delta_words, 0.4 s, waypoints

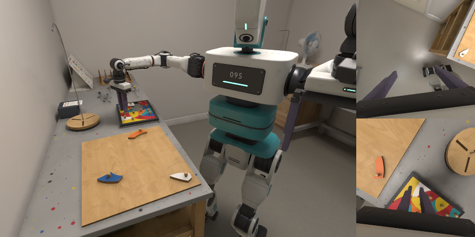R -324 473 1047, -1 100 1, -76 -1 65, 26. L 296 263 328, 0 100 0, -78 0 63, 128. Base. Camera 573, -1 46 89, 100 2 0

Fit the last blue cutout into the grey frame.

R right 17 near 166 tipnear 1 ccw 10 L right 0 B500500500
